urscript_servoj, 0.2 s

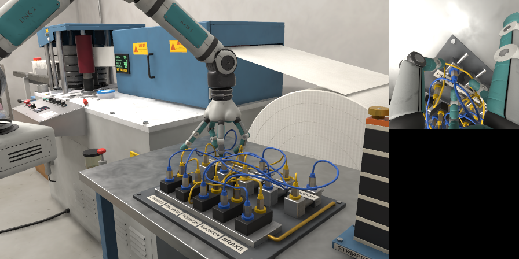R joints 35 40 91 0 49 87, 544 -342 881, 1 -1 -100, -53 -85 0, 66, tips 0 -41 143, 113 -37 129, 24 33 143, -24 33 143, -111 -36 131. Torso joints 654. Base. Camera -289 -756 1189, 82 50 -26, 51 -86 -3
servoj([0.6155, 0.6968, 1.5822, -0.0003, 0.8523, 1.5148])
rq_move(148)
set_thumb([0.000, -0.041, 0.143])
set_index([0.113, -0.037, 0.129])
set_middle([0.024, 0.033, 0.143])
set_ring([-0.024, 0.033, 0.143])
set_little([-0.111, -0.036, 0.131])
set_torso([0.654])
set_base([0.000, 0.000, 0.0000])

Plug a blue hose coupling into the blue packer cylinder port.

servoj([0.6167, 0.6857, 1.5798, 0.0037, 0.8694, 1.5110])
set_middle([0.025, 0.033, 0.143])
set_little([-0.114, -0.037, 0.128])
set_base([0.000, 0.000, -0.0002])
